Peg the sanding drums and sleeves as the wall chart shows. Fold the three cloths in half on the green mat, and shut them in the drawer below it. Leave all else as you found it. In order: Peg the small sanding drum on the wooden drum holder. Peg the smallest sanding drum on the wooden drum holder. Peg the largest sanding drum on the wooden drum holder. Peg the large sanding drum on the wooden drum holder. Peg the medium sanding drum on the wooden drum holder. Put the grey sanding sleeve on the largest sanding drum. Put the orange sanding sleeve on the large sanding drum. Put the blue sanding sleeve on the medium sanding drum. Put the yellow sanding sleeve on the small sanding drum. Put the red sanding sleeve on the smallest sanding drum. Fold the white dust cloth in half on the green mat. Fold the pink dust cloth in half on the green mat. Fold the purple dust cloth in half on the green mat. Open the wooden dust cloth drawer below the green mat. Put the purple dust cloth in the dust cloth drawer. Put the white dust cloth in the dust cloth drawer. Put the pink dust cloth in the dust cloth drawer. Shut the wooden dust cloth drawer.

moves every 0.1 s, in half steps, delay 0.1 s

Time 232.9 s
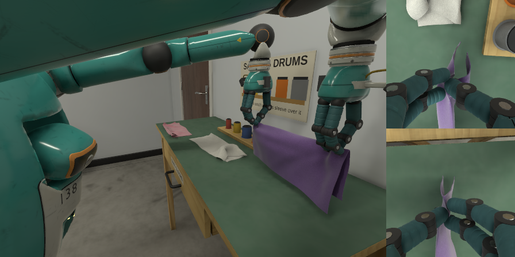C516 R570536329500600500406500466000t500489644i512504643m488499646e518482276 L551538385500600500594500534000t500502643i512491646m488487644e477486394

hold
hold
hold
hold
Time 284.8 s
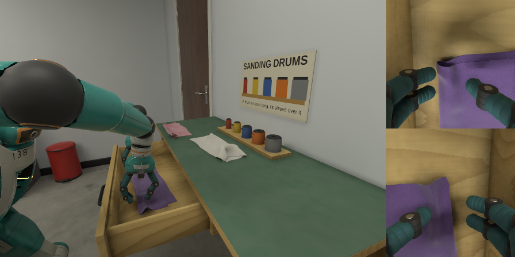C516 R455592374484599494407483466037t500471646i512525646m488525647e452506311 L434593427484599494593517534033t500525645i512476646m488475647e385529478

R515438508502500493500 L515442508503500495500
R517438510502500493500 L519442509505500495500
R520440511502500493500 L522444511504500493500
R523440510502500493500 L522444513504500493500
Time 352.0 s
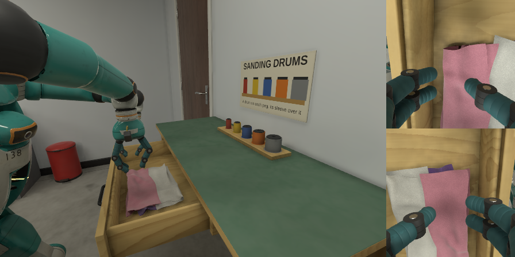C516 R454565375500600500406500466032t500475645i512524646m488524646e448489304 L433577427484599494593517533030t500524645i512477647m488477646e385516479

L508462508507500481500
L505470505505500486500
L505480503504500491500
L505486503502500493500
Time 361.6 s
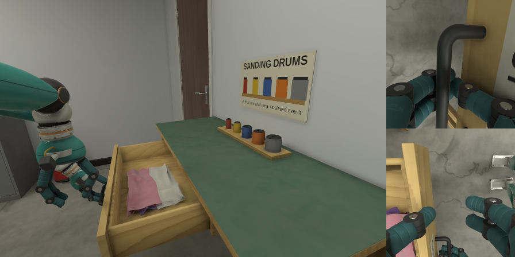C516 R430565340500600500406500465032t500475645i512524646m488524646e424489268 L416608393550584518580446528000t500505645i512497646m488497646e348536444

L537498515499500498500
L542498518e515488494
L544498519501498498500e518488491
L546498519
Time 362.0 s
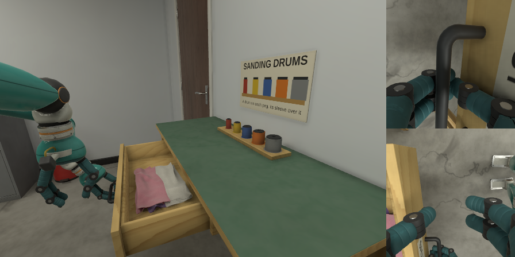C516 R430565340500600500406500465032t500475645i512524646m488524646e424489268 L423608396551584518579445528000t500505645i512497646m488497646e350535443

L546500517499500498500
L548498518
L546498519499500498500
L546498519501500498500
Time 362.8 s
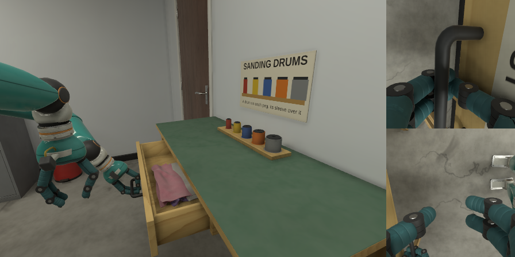C516 R430565340500600500406500465032t500475645i512524646m488524646e424489268 L442608403554582519577443527000t500505645i512497646m488497646e357534438

L546498519e522492482
L544498517499500498500e518494481
L544498517499500498500
L546498519499500498500
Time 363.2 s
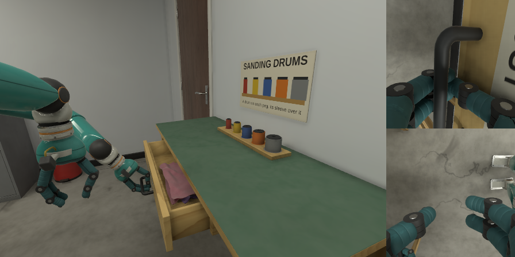C516 R430565340500600500406500465032t500475645i512524646m488524646e424489268 L452608406555581520576441527000t500505645i512497646m488497646e361533434

L546500517499500498500t500496498i500504498m500504498
L544500517t500489494i500509495m500509495
L540500516499500498500t500482489i500515492m500515492
L535500515t500480488i500516491m500516491
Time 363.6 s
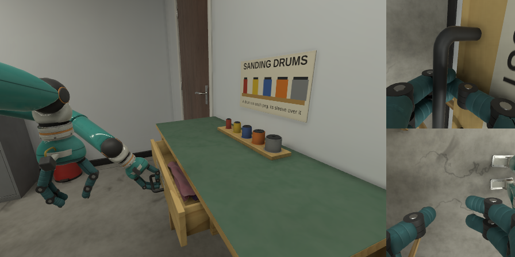C516 R430566340500600500406500465032t500475645i512524646m488524646e424489268 L461608409557580520575440527000t500504644i512498646m488498646e365533428

L533500514t500481488i500518491m500517491
L528500511502500499500
L521500509
L516498506
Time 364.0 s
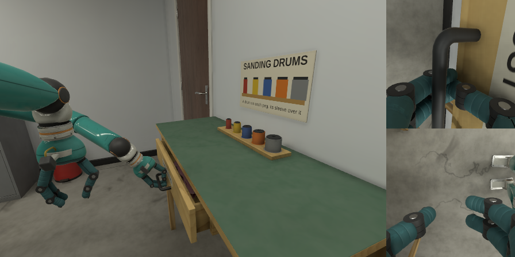C516 R430565340500600500406500465032t500475645i512524646m488524646e424489268 L467608412558579521574439527000t500502643i512499645m488499645e368533423

L514498505
L512498505
L509498504
L507498504
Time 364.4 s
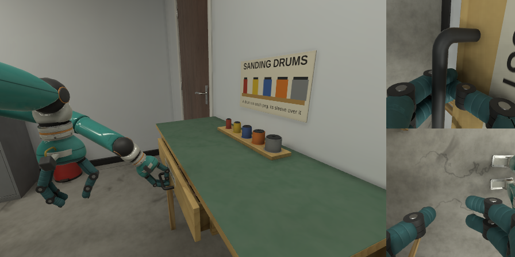C516 R430565340500600500406500465032t500475645i512524646m488524646e424489268 L470608413558579521574439527000t500502643i512499645m488499645e369533420

L507498504
L507498504
L507498504
L507498502
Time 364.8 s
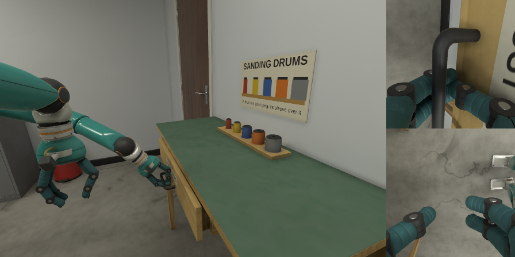C516 R430565340500600500406500465032t500475645i512524646m488524646e424489268 L471608413558579521574439526000t500502643i512499645m488499645e370533418

L505498503
hold
L502498501
hold
hold
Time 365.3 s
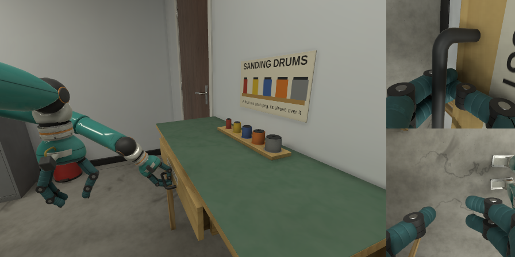C516 R430565340500600500406500465032t500475645i512524646m488524646e424489268 L472608414558579521574439526000t500502643i512499645m488499645e371533417

L505498503
L507498502
L509498504
L509498504
L509500504
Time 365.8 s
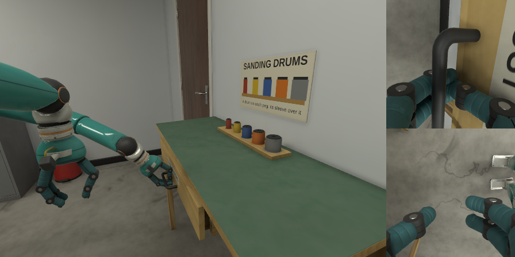C516 R430565340500600500406500465032t500475645i512524646m488524646e424489268 L473608414558579521574439526000t500502643i512499645m488499645e371533416

L509500504
L509500504
L509500504
L507500504
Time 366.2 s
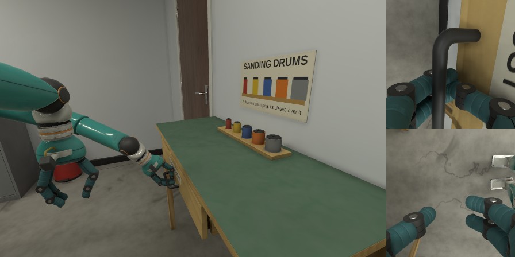C516 R430565340500600500406500465032t500475645i512524646m488524646e424489268 L475608415558579521574438526000t500502643i512499645m488499645e373533413

L507500504
L507500502
L505498503
hold
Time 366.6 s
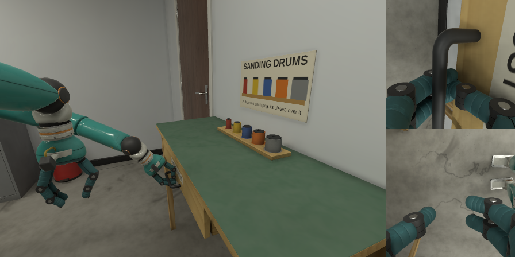C516 R430565340500600500406500465032t500475645i512524646m488524646e424489268 L477608415558579521574438526000t500502643i512499645m488499645e374533409

L504500501
L505500503
L505500503498500501500
hold
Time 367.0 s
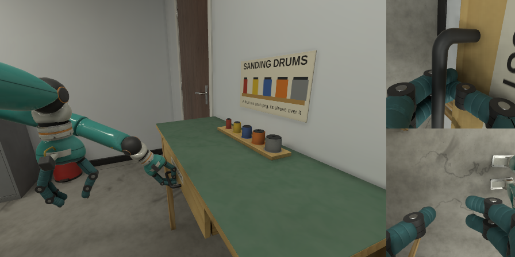C516 R429565340500600500406500465032t500475645i512524646m488524646e424489268 L477608415558578521574438526000t500501643i512499645m488499645e374533408

hold
L499498502t500483489m500516492
L496498499t500492494i500507495m500507496
L491498498t500510500i500490500m500490500
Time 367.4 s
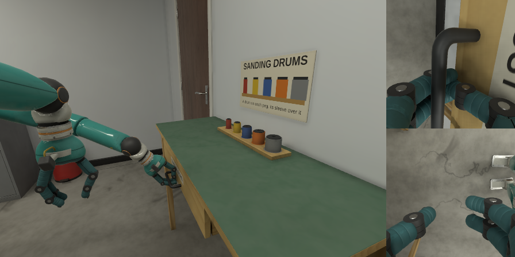C516 R429565340500600500406500465032t500475645i512524646m488524646e424489268 L477608415559578521573437527000t500501643i512499645m488499645e374533409

L487498497t500517502i500485500m500480501
L486500495t500523503i500479502m500483502
L488502495t500519503i500483502m500484502
L493500496
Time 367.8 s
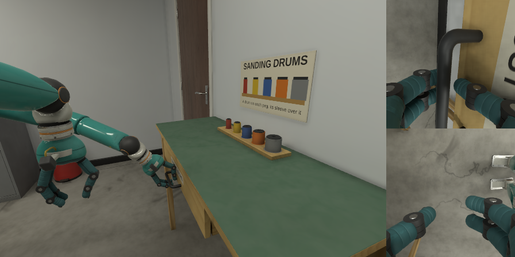C516 R430565340500600500406500465032t500475645i512524646m488524646e424489268 L475608415558579521574438527013t500515644i512487646m488485646e373533413

L495498497t500509501
L493498498t500508501
Lt500507501
L498500499t500505501
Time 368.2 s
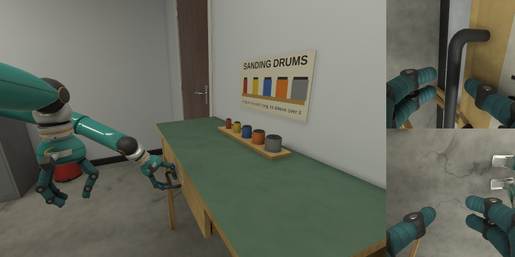C516 R430565340500600500406500465032t500475645i512524646m488524646e424489268 L473608414558579521574439527032t500525645i512476647m488476647e371533416

L498500499
hold
L498498499
L496494499t500502501
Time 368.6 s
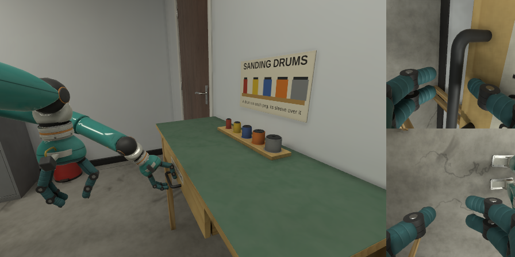C516 R430566340500600500406500465032t500475645i512524646m488524646e424489268 L472608414558579521574439527034t500528646i512476647m488476647e371533417

L493490498t500500501
L488484495t500497500
L484478494t500496499
L480470493
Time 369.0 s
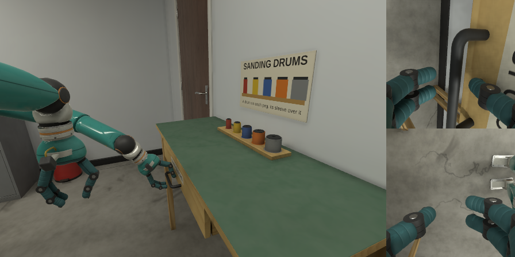C516 R430566340500600500406500465032t500475645i512524646m488524646e424489268 L471606413558579521574439527035t500528647i512476647m488476647e370532420

L475464490
L472458489499500504500
L474458488498500509500e496466530
L483472492498500507500e498474517
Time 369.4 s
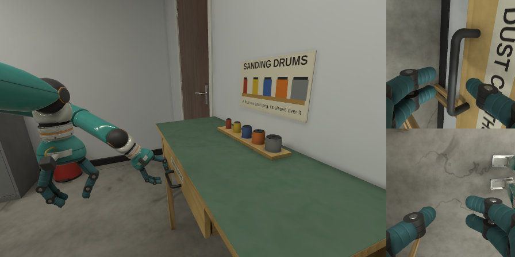C516 R430566340500600500406500465032t500475645i512524646m488524646e424489268 L465598411557580521575439527033t500526645i512476647m488476647e367528428

hold
hold
hold
hold
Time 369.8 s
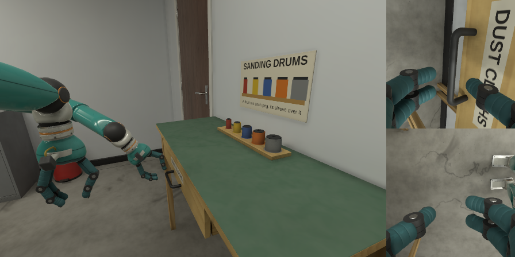C516 R430565340500600500406500465032t500475645i512524646m488524646e424489268 L463595410555581520577442528033t500526645i512476647m488476647e367525430

hold
R500498500t500491500i500509500m500509500 L489478497496500507500t500508500i500492500m500492500
Rt500483500i500517500m500517500 L477458492494500516500t500516500i500483500m500483500
R500496500t500477500i500522500m500523500 L474448488493500519500t500522500i500477500m500477500
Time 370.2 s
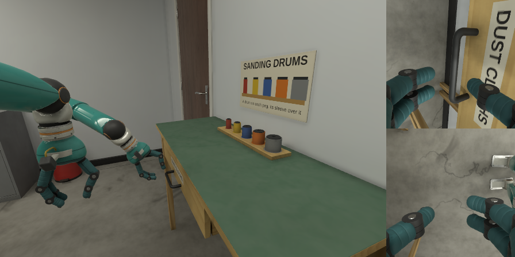C516 R430565340500600500406500465040t500471645i512528646m488528647e424489268 L461592410551584518579445529040t500529646i512473647m488473647e367524431

R500496500i500517500m500517500 L472450489493500520500
R500496500 L472450489493500520500m500490499
R500494500t500497500 L475450490493500519500
R500494500 L475456490493502519500
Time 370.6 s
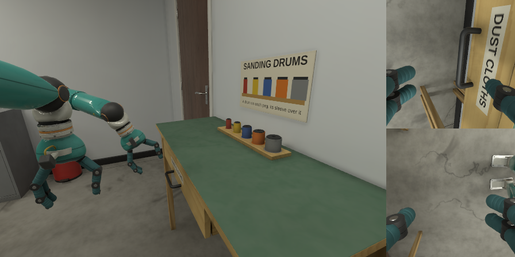C516 R430565340500600500406500465078t500451645i512547647m488547647e424489268 L455581408539591514586459531078t500548646i512453647m488453647e367516434

R500494500 L477458492493502519500
R500496500 L481466493494500516500
R500496500 L486474495497498511500
R500496500 L491480496498500507500
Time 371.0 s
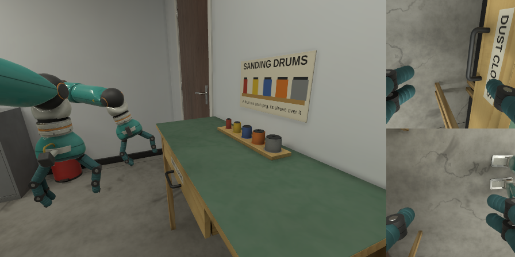C516 R430563340500600500406500465079t500451646i512548647m488548647e424488267 L450573406527596510590471532079t500549646i512452647m488452646e367510434

L493486498497500505500
L495494497
L498498499501500502500
hold
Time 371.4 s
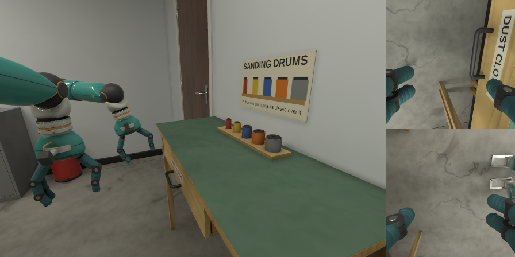C516 R430563340500600500406500465079t500451646i512548647m488548647e424488267 L449571405524597508591474533079t500549646i512452647m488452646e368509435

hold
hold
hold
hold
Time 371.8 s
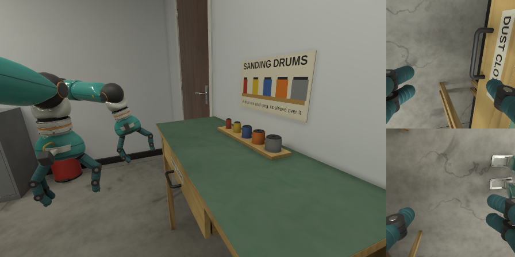C516 R430563340500600500406500465079t500451646i512548647m488548647e424488267 L449570405524597509591474533079t500549646i512452647m488452646e368509434

hold
hold
hold
hold
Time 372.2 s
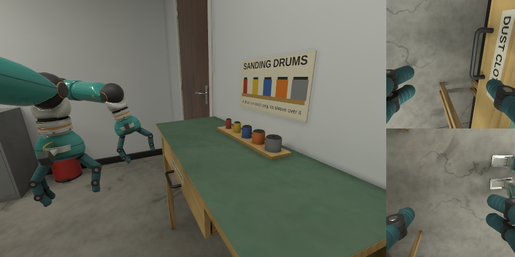C516 R430563340500600500406500465079t500451646i512548647m488548647e424488267 L449570405524597509591474533079t500549646i512452647m488452646e368509434

done
